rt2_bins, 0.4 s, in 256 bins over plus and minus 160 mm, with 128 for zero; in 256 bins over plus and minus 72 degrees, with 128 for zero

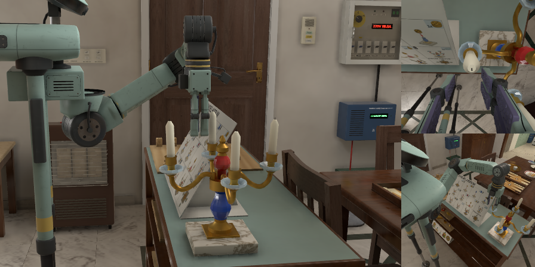R 494 -307 263, 0 -3 -100, -9 -100 3, 46. Base. Camera 151 -1523 515, 27 94 -21, 96 -27 2

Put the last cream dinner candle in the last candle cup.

0 80 167 144 128 128 128 158 128 128 128
